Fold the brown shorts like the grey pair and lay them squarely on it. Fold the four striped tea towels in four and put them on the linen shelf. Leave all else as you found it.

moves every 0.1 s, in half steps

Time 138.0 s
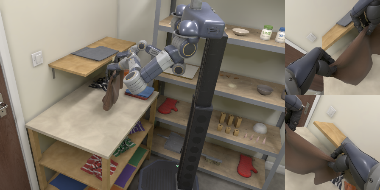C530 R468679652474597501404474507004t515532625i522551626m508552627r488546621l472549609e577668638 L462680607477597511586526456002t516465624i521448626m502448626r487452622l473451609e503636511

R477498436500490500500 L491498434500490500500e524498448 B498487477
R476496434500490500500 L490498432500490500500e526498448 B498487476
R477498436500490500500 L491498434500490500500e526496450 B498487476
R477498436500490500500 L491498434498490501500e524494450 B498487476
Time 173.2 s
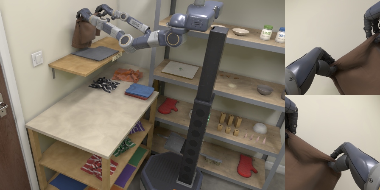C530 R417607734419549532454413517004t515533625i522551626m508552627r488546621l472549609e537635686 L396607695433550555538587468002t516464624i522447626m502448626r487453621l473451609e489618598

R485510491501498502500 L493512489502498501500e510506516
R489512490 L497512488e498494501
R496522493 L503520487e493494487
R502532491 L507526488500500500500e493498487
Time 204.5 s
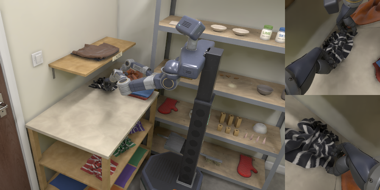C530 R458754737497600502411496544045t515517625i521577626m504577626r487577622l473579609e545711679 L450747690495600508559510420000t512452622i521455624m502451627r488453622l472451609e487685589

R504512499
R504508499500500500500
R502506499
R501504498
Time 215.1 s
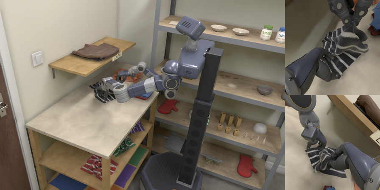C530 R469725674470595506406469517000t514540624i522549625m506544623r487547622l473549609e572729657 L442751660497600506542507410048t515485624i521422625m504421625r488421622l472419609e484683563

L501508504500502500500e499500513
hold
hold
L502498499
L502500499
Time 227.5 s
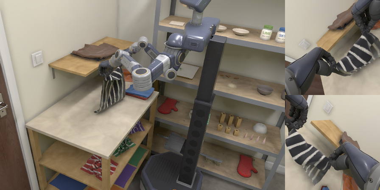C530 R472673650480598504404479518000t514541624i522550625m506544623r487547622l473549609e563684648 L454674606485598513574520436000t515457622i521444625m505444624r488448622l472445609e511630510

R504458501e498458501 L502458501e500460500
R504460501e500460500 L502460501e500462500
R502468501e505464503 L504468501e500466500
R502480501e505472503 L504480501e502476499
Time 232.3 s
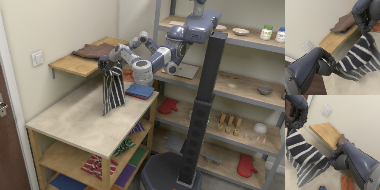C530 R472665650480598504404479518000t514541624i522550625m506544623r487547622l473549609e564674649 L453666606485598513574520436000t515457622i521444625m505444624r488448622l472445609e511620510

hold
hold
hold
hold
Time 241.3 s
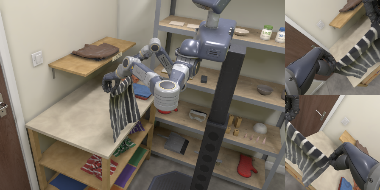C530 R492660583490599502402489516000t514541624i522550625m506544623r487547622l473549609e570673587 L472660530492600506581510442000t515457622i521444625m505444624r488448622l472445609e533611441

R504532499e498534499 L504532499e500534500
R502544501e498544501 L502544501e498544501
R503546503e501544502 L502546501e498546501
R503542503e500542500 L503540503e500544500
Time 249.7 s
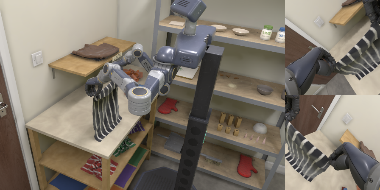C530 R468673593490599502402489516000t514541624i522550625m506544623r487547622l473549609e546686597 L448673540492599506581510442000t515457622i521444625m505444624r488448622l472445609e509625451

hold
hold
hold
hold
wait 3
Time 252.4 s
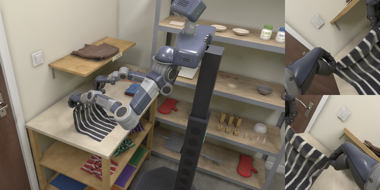C530 R434710614461592507410461517000t514541624i522550625m506544623r487547622l473549609e554692608 L413711562469592523574538444000t515457622i521444625m505444624r488448622l472445609e496661473

R468542519503500510500 L469542516506500507500
R466542519 L465544517503500505500
R467542517499500504500 L467542517503500505500
R474536513 L476536512
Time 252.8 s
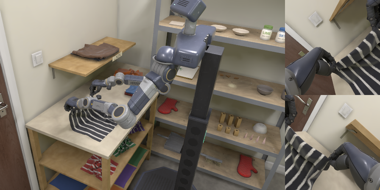C530 R426720618458590507411457516000t514541624i522550625m506544623r487547622l473549609e550691608 L405720565466590526572543445000t515457622i521444625m505444624r488448622l472445609e493666480

R499522502499500498500 L499522502497498497500
R523508492499500490500 L523508492492498492500
R545504484498500484500 L545502484489500488500e500480477
R558504477497500482500 L558502478490500484500e503476470
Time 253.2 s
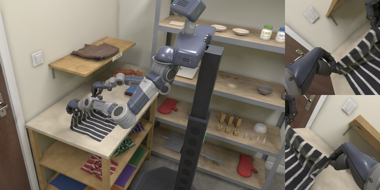C530 R432723615466594506408465517000t515541624i522550625m506544623r487547622l473549609e552691608 L411723563472594520575534443000t515457622i521444625m505444624r488448622l472445609e493665479

R556506477497500482500 L557506479490500484500e507482473
R551512481496500485500 L551512482490500486500e507486480
R547518483496500485500 L547518483491500488500
R545520482498500484500 L545520484491500488500
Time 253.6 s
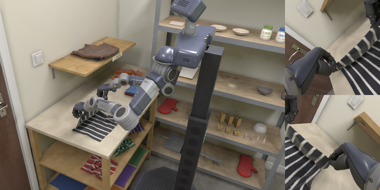C530 R444726611477597504404477518000t515541624i522550626m506544623r487547622l473549609e558693609 L422727558482597513578522442000t515457622i521444625m505444624r488448622l472445609e495663474

R545522482498500484500 L545522484490500486500
R545524484496500485500 L545524482490500486500
R543528484496500485500 L543526484491500488500
R540530485498500486500i496477488 L542528487491500490500
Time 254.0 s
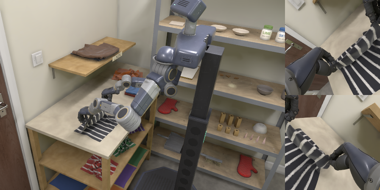C530 R453732606489599502402489518000t515541624i522550626m506544623r487547622l473549609e562694609 L432733554491599506580511441000t515457622i521444625m505444624r488448622l472445609e498662472

R540532485498500486500 L542530487491500488500
R540532485496500485500 L540530485491500488500
R540532485496500485500 L540530485491502488500
R540530485498500484500 L540530485491500488500
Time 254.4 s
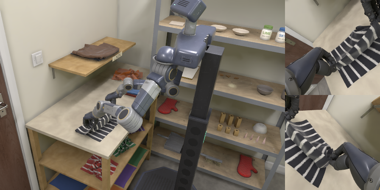C530 R462739603500600500402500518000t515541624i522550626m506544624r487547622l473549609e565695610 L441740550501600499580499440000t515457622i521444625m505444624r488448622l472445609e500663471

R534522487499500488500 L534522489491500490500e496494499
R525516491497498490500 L525514491494500491500
R514508496 L514506496
R504500501499500498500
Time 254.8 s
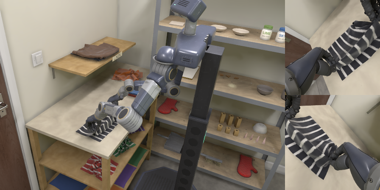C530 R466743601506600499402507518000t515541624i522550626m506545624r487547622l473549609e566695611 L445743549505600496580493440000t515457622i521444625m505444624r488448622l472445609e499662471

hold
hold
hold
hold
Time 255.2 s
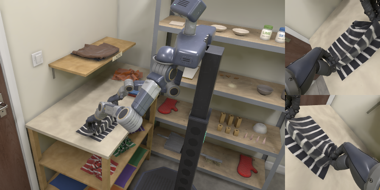C530 R466742601507600499402507518000t515541624i522550626m506545624r487547622l473549609e566695611 L445743549506600496580493440000t515457622i521444625m505444624r488448622l472445609e499662471

hold
hold
hold
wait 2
R499502502 L499502502
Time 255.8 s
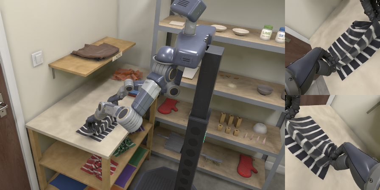C530 R466742601506600499402507518000t515541624i522550626m506545624r487547622l473549609e566695611 L445743549505600496580493440000t515457622i521444625m505444624r488448622l472445609e499662471

R491504506 L495506503
R486508508 L493510506
R484510510 L491512506
R486512510 L493514504
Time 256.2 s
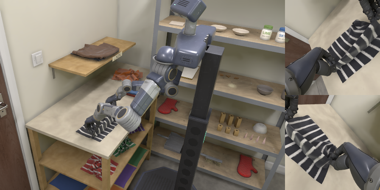C530 R462744603507600499402507518000t515541624i522550626m506545624r487547622l473549609e563695610 L443745549506600496580493440000t515457622i521444625m505444624r488448622l472445609e498663472

R490514509 L497516503
R494518508501500502500 L502518501501500502500
R497518505501500504500 L504518501501500504500
R501520504500500506500 L505518497503500503500
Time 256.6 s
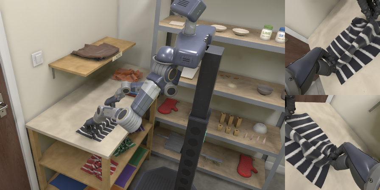C530 R461749604505600499402505518000t515541624i522550626m506545624r487547622l473549609e562694610 L443750550504600496580494440000t515457622i521444625m505444624r488448622l472445609e499666474

R503520503500500506500 L509518496503500503500
R509518502502500506500 L514514492503500505500
R514514498502500506500 L518510491503500505500
R516508498502500506500 L519506493503500503500
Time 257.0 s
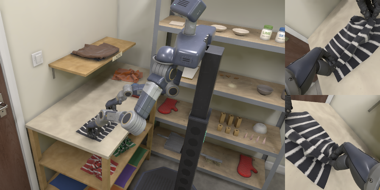C530 R462752604501600500402501518000t515541624i522550626m506545624r487547622l473549609e565695611 L445753548501600499580499440000t516457622i521444625m505444624r488448622l472445609e504669473

R514502498 L515502494501500504500
R510502499 L510500497
hold
hold
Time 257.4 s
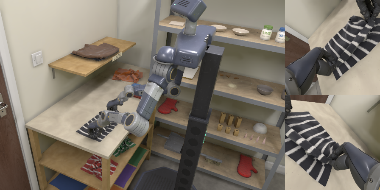C530 R463753604500600500402500518000t515541624i522550626m506544624r487547622l473549609e567696611 L447753548500600500580500440000t516457622i521444625m505444624r488448622l472445609e507670472

hold
R499496502500502500500 L498496501
R495492503 L493492504500498500500
R489490507501504502500 L487492507500494500500
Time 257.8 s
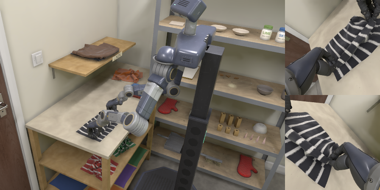C530 R462752604500600500402499519000t515541624i522550626m506544624r487547622l473549609e566695611 L445752548500600500581500441000t516457622i521444625m505444624r488448622l472445609e506670472

R486490508501506502500 L485494512500494500500
R484496508499506504500 L483498513503494503500
R486502508500504506500 L482502511504494507500
R489506507502502508500 L485502506504496507500
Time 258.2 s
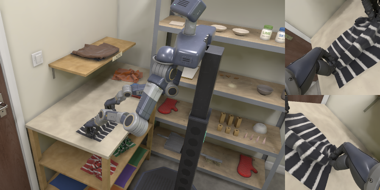C530 R458752606496600501403496523000t515541624i522550626m506544624r487547622l473549609e564695610 L441753550497600501583503445000t516457622i521444625m505444624r488448622l472445609e507673475

R495504505 L493502504503498505500
R499502502 L497502503
R501500502501500502500
hold
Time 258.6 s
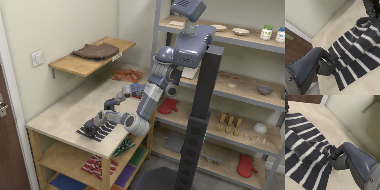C530 R457753606494600502403494523000t515541624i522550626m506544624r487547622l473549609e564695610 L440753551496600503584505445000t516457622i521444625m505444624r488448622l472445609e507674476

hold
Rt505534482r500501500 Lt500497499
Rt503520491i498489495m498503500r499509501l498507501 Lt500505501i500497501m499494501r499493501l499494501
Rt501494500i499514502m498521503r499524502l497522502 Lt499520502i500484501m499485501r499481501l497483502
Rt500473501i499526501m500535503r500531501l499530501 Lt499529502i500480501m500481501r500477500l498476501
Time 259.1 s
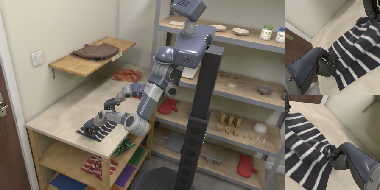C530 R458753606494600502403494523000t514542623i522556627m505555625r486561624l470562611e564695610 L440753551496600503584505445017t515467624i521436626m504435625r487436623l470435611e508674476

Rt501468502i500529499m499534503r501527499 Lt500526501i500480500m500480500r501477499l500481500
Rt500473500i499523498m499519499r501514498 Li500487500l501488499
Rt500489499i499511498m499507498r501507498l502508498 Lm500493500l502492498
Ri499503500r500502499 Lt500502500l502495499
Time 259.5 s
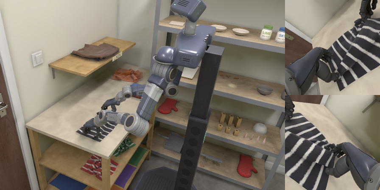C530 R458753606494600502403494523055t515512624i521582625m504581625r487582622l472582610e564695610 L440753551496600503584505445054t515488624i521419626m504419625r488418622l472417610e508674476

Rm500501500
hold
hold
hold
R502496499501500502500 L504500501501498502500
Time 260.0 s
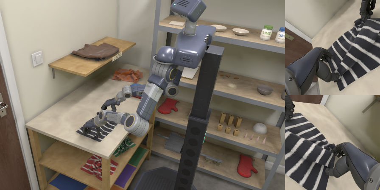C530 R457752606494600502403494523055t515511624i521582626m504582625r487582621l473584609e564695610 L440753551495600503584505446055t515488624i521419626m504418625r488418622l473415610e508674476

R504494499501500504500 L504500501501498504500
R506490498500500506500 L506500500503500505500
R506488500500500508500 L506500500506500507500
R504488501503500510500 L504500499506500509500
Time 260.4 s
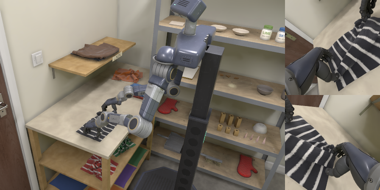C530 R458750606489599502403489523055t515511624i521582626m504582625r487582621l473584609e566695611 L440753551491599506584511446055t515488624i521419626m504418625r488418622l473415610e512677477

R504488499503500510500 L504500501504500509500
R504486499503500510500 L501500502502500508500
R504488501503500510500 L497500505503500505500
R502490501503500510500 L495498503503500505500
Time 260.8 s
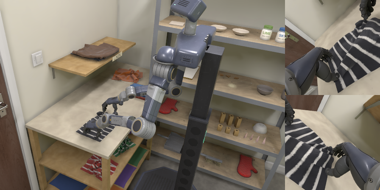C530 R458748606482598504404481522055t515511624i521582626m504582625r487582621l473584609e570696612 L439754551486599509583516447055t515488624i521419626m504418625r488418622l473415610e516679477

R501490502503500510500 L491498506503500505500
R501490502503500510500 L489498507503500505500
R501488502501500510500 L487498507503500505500
R501488504500500508500 L482498509503500505500
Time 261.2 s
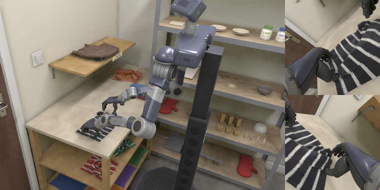C530 R457746606475597506406474522055t515511624i521582626m504582625r487582621l473584609e572696613 L436753553482598511582521447055t515489624i521419626m504418625r488418622l473415610e516680479

R499488504502500508500 L478496512504500507500
R497492505503500510500 L482496511504500507500
R495496505503500510500 L489494507
R493500506502502508500 L499484502501500504500
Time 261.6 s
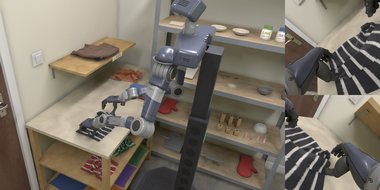C530 R456744607469595508408468522055t515511624i521582626m504582625r487582621l473584609e573696614 L432752554479597513581525448055t515488624i521419626m504418625r488418622l473415610e515681481

R491502506502502506500 L506476498
R493504504501500504500 L514478496
R495508503 L517486494
R497508503 L517492494
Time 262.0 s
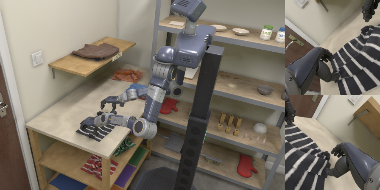C530 R454746608467594508409466522055t515511624i521582626m504582625r487582621l473584609e572696613 L435749553478597514581526448055t515488624i521419626m504418625r488418622l473415610e518681479

R499508504 L517496494
R501504502
hold
hold
hold
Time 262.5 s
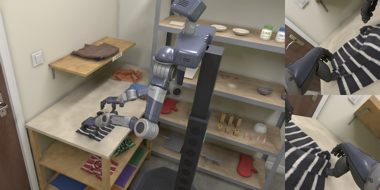C530 R453747608467594508409466522055t515511624i521582626m504582625r487582621l473584609e571696613 L436748553478597514581526448055t515488624i521419626m504418625r488418622l473415610e520681478

R501502502
R501508502 L504500499
R499512502 L504502499
R499516504 L504506501
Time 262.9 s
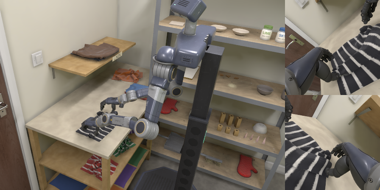C530 R453748608467594508409466522055t515511624i521582626m504582625r487582621l473584609e571696613 L436749552478597514581526448055t515488624i521419626m504418625r488418622l473415610e520681478

R501518504 L506510500
R502518501 L506512498
R504514501 L506510498
R504508501 L506508500
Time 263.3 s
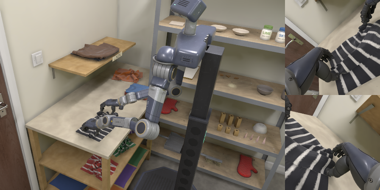C530 R453752608466594508409465522055t515512624i521582626m504582625r487582621l473584609e570696612 L437751552478597514581526448055t515488624i521419626m504418625r488418622l473415610e521682479

R504506501
L502502499
Rt501499501
hold
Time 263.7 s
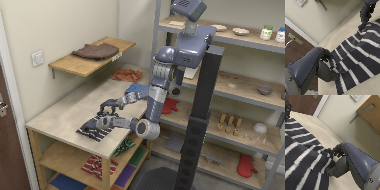C530 R453752608467594508409466522054t514513624i521582626m504582625r487582621l473584609e570696612 L437752552478597514581526448055t515488624i521419626m504418625r488418622l473415610e521682479

hold
L502498501
R505506503
R511506501 L506500500
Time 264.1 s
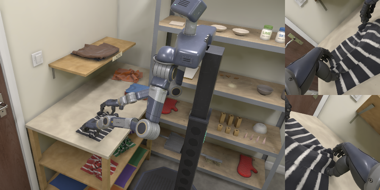C530 R453752608467594508409466522053t514514625i521582626m504582625r487582621l473584609e570696612 L438752552478597514581526448055t515488624i521419626m504418625r488418622l473415610e521682479

R518506497501500502500t502498501 L508500498
R524504496t502496500 L512500497
R528502495t502493500 L514500496
R530504494t501491500 L515498496
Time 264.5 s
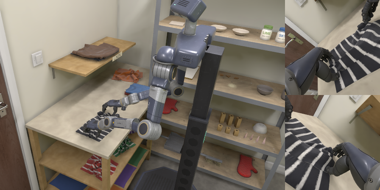C530 R457752607466594508409465522050t516516624i521582626m504582625r487582621l473584609e573696614 L440753551478597514581526448055t515488624i521419626m504418625r488418622l473415610e524682479

R530504494t501491500 L515498496
R530504494t500490500 L514500496
R530504496 L514500496
R530504496t499490500 L514498496
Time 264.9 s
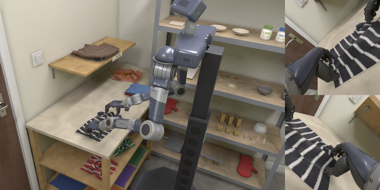C530 R463752606466594508409465522052t516514624i521582626m504582625r487582621l473584609e578697616 L442753550478597514581526448055t515488624i521419626m504418625r488418622l473415610e526682478

R530506496t499490500 L514498496
R530506494t499490500 L515498496
R530506496 L515498496
R532506496t499489500 L515498496
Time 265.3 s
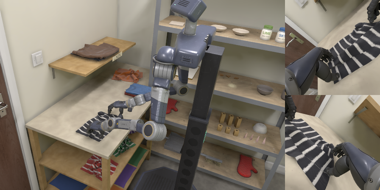C530 R468752604466594508409465522053t516513624i521582626m504582625r487582621l473584609e582696619 L445753549478597514581526448055t515488624i521419626m504418625r488418622l473415610e529682477

R528506497 L514498496
R522506498 L510498497
R516506500t498489500 L508500500
hold
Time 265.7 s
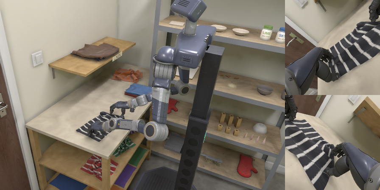C530 R471752603466594508409465522054t515512625i521582626m504582625r487582621l473584609e585696621 L447753548478597514581526448055t515488624i521419626m504418625r488418622l473415610e531682477

hold
R507508502
Rt499489499 L502498499
R507502502499498498500t500501500i500495500m500495500r500495500l500495500 L504494499499504498500t500494500i500505500m500505500r500505500l500507500
R507492502499494496500t500503500 L504488499497510497500l500509500
R506478500500490492500t500509500i500495500m500495500r500495500l500495500 L506478500497518495500i500505500m500505500r500505500l500503500
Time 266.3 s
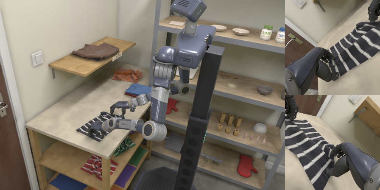C530 R471752604467594507408467520051t515512624i521578626m504578625r487579621l473580609e585696621 L447752548480597513580524445048t515484624i521422626m504422625r488421622l473421610e528679474

R504462499499486490500t500504500i500495500m500495500r500495500l500495500 L508470500494526493500t500496500i500505500m500505500r500505500l500503500
R503462497499482490500t500504500 L510472499494530493500t500498500i500502500m500501500
R505472495499480490500m500499500r500494500l500494500 L510478499494532493500t500494499i500504499m500502499
R509482494499478490500t501511498i500494498m500498499r500499500l500499500 L508484498495532495500t499500500i500501500m500501500
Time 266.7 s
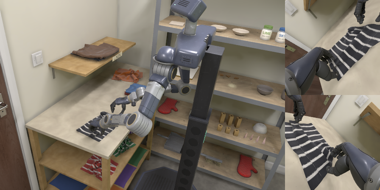C530 R472745602474597503404474508041t515518625i521574626m504574625r487573621l473575609e586696621 L449746548488598513567518427040t515481624i521426626m504425625r488426622l473424610e507661465

R511486495500478492500t500502500i500498500m500499500l500501500 L508488498495532497500t500496500i500503500m500502500
R513490495500480492500i500501500m500499500 L508490498495532497500t500501500i500499500
R515492494500480492500 L508492498495532497500
R517494494500478494500 L508494498495532497500t500501500
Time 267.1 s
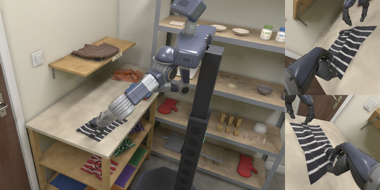C530 R475742601481598499402481493037t515521624i521573625m504573625r487573621l472576609e586696621 L451744547493599511547513413037t515479624i521427625m504427625r488426622l473424610e488642468

R518496491502478493500 L508494498495532497500
R518496491502480493500 L508494500495534497500e448450547
R516496492500480492500 L506494500493534498500e466468536
R516498492500478492500 L508496500493532498500
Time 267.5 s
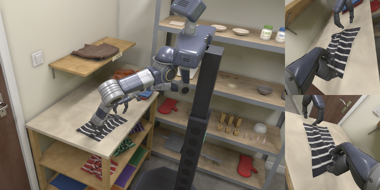C530 R478742599487599497404486477038t515520624i521573625m504573625r487574621l472576609e587696621 L452743547497600508523509403038t515480624i521427625m504427625r488426622l473424610e477632477

R516498490500478494500 L508500498496532499500e482490525
R514500492503478495500 L506500500496532499500e487500520
R512502491503476495500 L506502500496532499500
R512506491503476495500 L506504500496532499500e484502527
